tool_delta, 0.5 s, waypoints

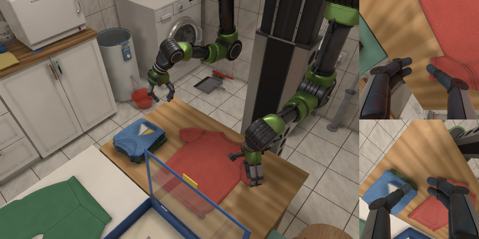R -115 741 895, 6 100 1, 99 -6 14, 32, tips 0 -25 146, 12 24 146, -12 24 146. L 216 836 530, 6 94 -33, -15 34 93, 29, tips 0 24 145, 12 -22 146, -12 -22 147. Base. Camera 909, -4 70 71, 100 5 0

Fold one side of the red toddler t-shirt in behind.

R533462489501501499499t500500500i500500500m500500500 L464543515463493463501t500499500i500501500m500499500 B500500500
